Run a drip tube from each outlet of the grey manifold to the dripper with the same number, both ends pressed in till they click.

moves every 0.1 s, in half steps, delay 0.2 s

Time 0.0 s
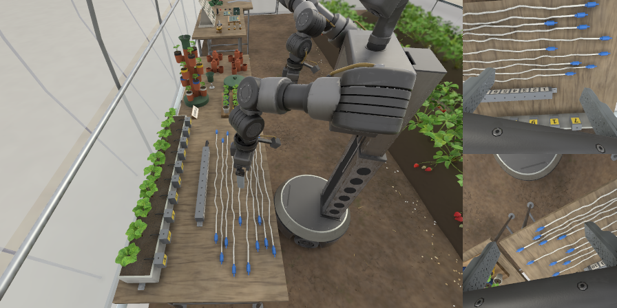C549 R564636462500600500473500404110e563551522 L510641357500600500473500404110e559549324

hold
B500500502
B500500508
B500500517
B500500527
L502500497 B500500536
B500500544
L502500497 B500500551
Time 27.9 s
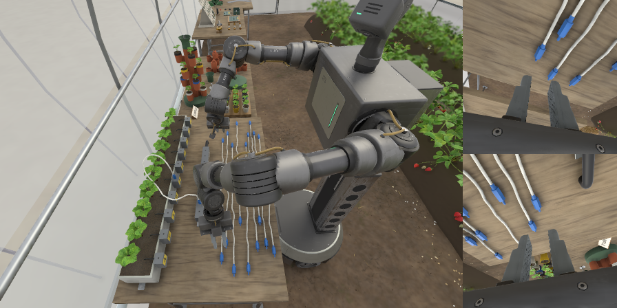C549 R481696468501586551400500502023e502597469 L486698313506587452599500512023e511594319

R500522503502498501500 L500522500
R502508501 L500506503499502502500
hold
hold
hold
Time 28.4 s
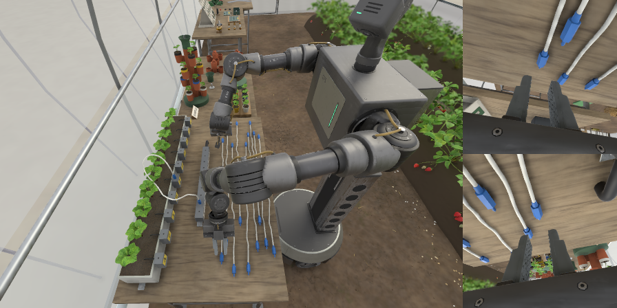C549 R482704471498582557400500496023e503603466 L486705311502582443600500502023e510601322

hold
R502498501 L503498500
R506496502 L507496500
R506496502
hold
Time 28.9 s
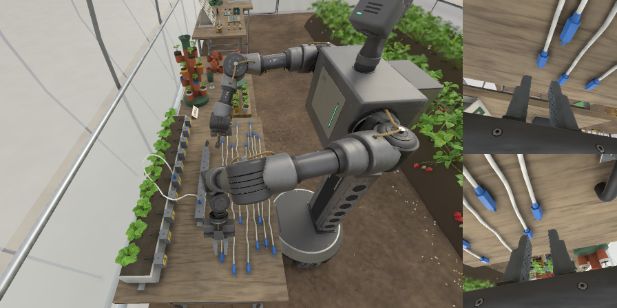C549 R482704470498582557400500496023e502603466 L486705311501582443600500502023e510601322

hold
hold
R496520499 L497518500
R494538498500502500500 L494536501
R494550498 L494546501
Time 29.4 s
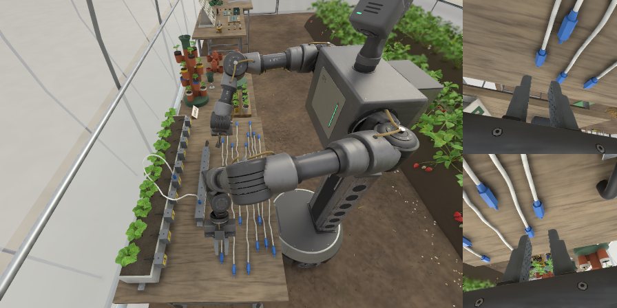C549 R482705471498582557400500496023e502603466 L487706311501582443600500502023e510602322

R496550499 L496544499499500502500
R499540502 L497536500e501538506
R500526500502500501500 L499524502e504534495
L500512500500500500500
R501504498500500500500
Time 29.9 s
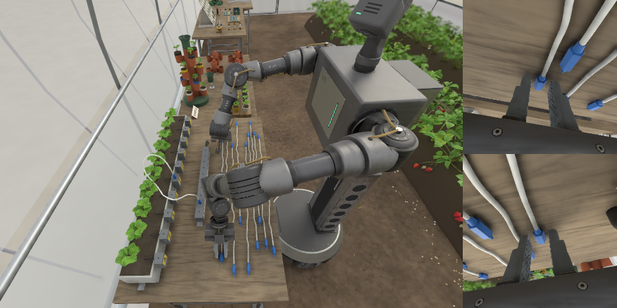C549 R481716471498582558400500497023e504613463 L485716311501582442600500502023e510612324

hold
R500500500500500500477 L500500500500500500477
hold
hold
hold
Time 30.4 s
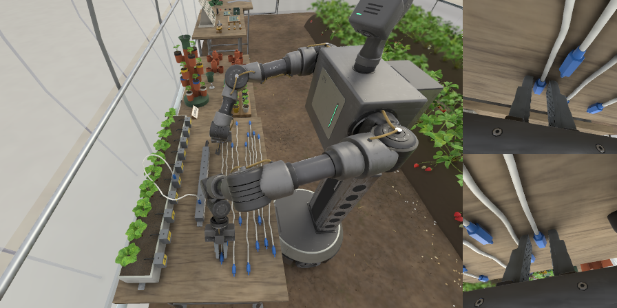C549 R481716470498582558400500497018e504614463 L486716311501582443600500502013e510612324

hold
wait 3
R500484500 L502484501
R501464498498502499500 L500464503
R500432493493506500500 L500432507504496501500
R501406488487512500500 L501406516512490501500
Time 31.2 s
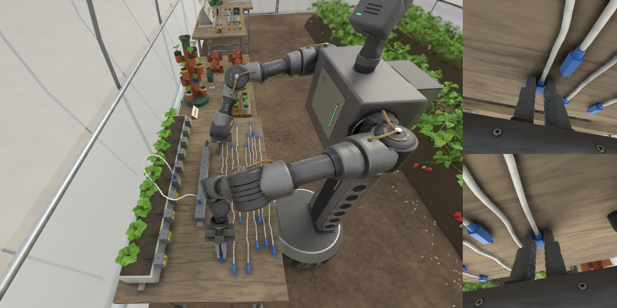C549 R481714470498582558400500497012e503611464 L486714311501582442600500502012e510610323

R501392481480520500500e497392540 L502392531522484501500
R502388474474528501500e505384544 L501388546526480502500e518394469
R502392474470532503500e511394563 L500392560530478503500e522396477
R501396478466534505500e517412585 L499396576534476505500e525410476
R500406487464536508500e522428601 L496404589537474507500e527420480
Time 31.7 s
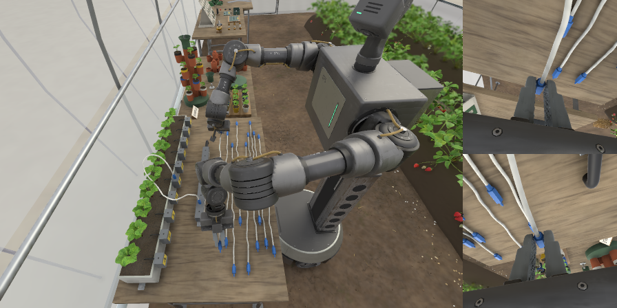C549 R481689465505590544401499513012e503585476 L485690318505590456599501514012e514586315

R497414490462540511500 L492414598538472509500e525436483
R488428493462540514500 L479428606539472511500e518458489
R478440493464540515500 L462442611539472514500
R468458493466540519500 L448458614538472516500
R460470493467540521500 L438470614535472516500
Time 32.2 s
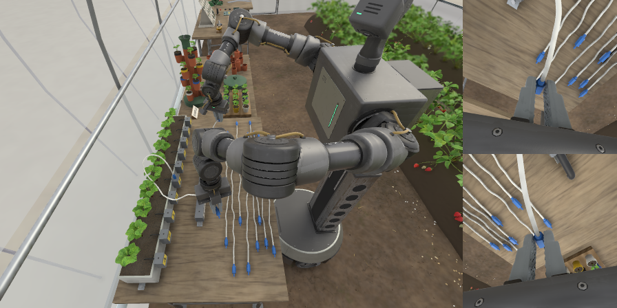C549 R480667462505599511411499546012e510572502 L483667343504599489593501537012e519572311

R455482494469538525500 L432482616533472519500
R452492494471536526500 L427490615533474522500
R449498495474538528500 L424498610532474524500
R449498492476538529500 L420500608531472525500
R447500491476540532500 L419502607531470528500
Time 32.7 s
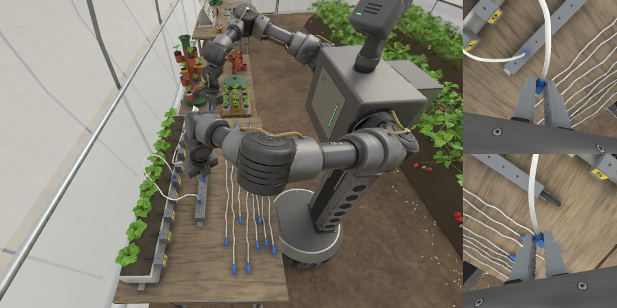C549 R469661461483597485432500574012e516576519 L466661372487597518581500559012e515578317

R447500491478540536500 L420504605530470530500
R450502490480542540500 L423514597529470534500
R456504490482542541500 L431528586528470536500
R467508491486542542500 L450548560526470539500
R479510492491542543500 L467560538524470538500
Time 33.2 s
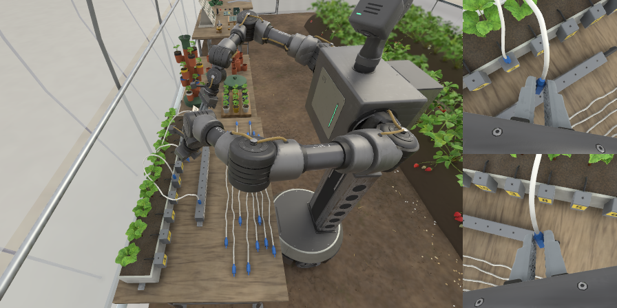C549 R455662459448583480464499593012e517585525 L446663399457583535563500578012e510592326

R491512496495540541500 L485570517523470537500
R498512496497534535500 L498568503518474533500
R501508498499522522500 L502560497509484522500
R500506500 L502542497
L503522500
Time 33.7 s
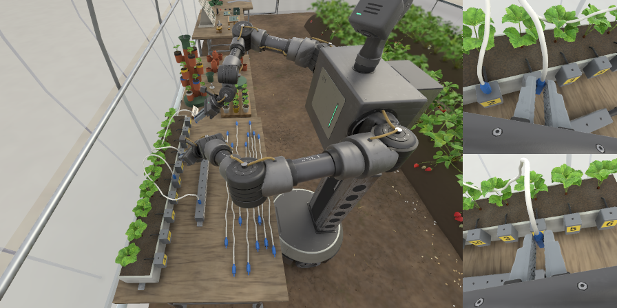C549 R452665457420559497497500600012e511593515 L440678406427559534542500591012e510614325

L502508501
hold
hold
hold
hold
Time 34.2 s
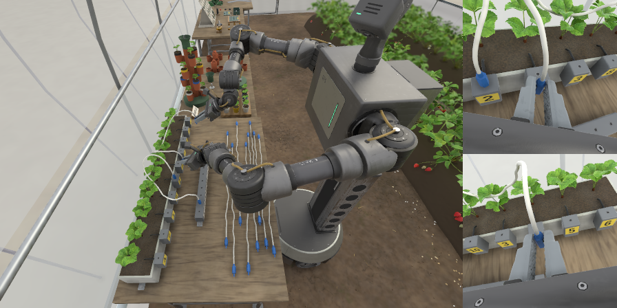C549 R451665458419558499499499600012e510593514 L440682406425558533541500591012e510616325

L484500508
R503500500 L467502515
R516502499499500502500 L457504521
R534504495 L460504517
R561512488500500500500e484496461 L474504511
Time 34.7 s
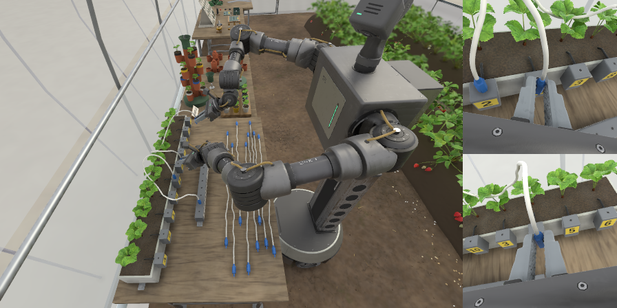C549 R452665457419558499499499600012e510594514 L436683408426558533541500591012e510617330

R580522479e471478414 L488506503502498501500
R573540469e466480381 L497510500
R554558460e466516368 L500514497
R531578458e476552391 L500522497498500499500
R515590463 L500528500498500496500
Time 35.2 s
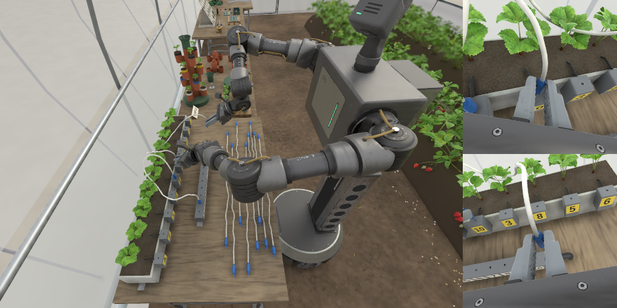C549 R468671452418558498498500600012e504593494 L431685410425557533541500591012e509619334

R502590474 L500532500496500495500
R499586482 L500536500496500492500
R497566490 L500544497
R495544496 L500548497494502491500
R493524500 L500542497
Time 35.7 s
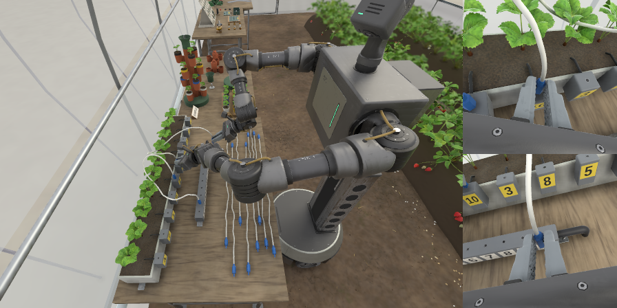C549 R471693445418558500499499600012e503610484 L431688410426558533540500592012e510621336

R493510500
R493504500498500499500
hold
hold
hold
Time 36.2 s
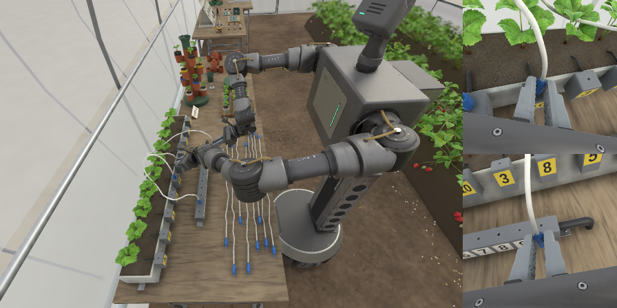C549 R471696445418558499499500600012e503611485 L431689410426558533540500591012e510621336

hold
R493504500500500500500 L501526498498500493500
Re496496495 L501512498500500497500
L501504498500500500500
L500498500
L500496500
